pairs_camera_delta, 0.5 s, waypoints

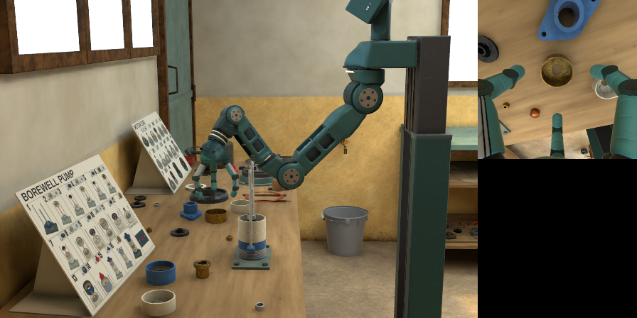R -74 101 1855, 2 98 19, 81 -13 58, 105, tips 0 -61 152, 53 31 153, -53 31 153. Base. Camera 565, -2 -98 -20

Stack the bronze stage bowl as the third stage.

position x=+0 y=+63 z=+12 rotation rx=-0.1 ry=+0.0 rz=+0.1 grip=-13 thumb thumb_x=+0 thumb_y=+6 thumb_z=+0 index index_x=-7 index_y=-4 index_z=+0 middle middle_x=+7 middle_y=-4 middle_z=+0 | base forward=+0 left=+0 turn_left=+0.0
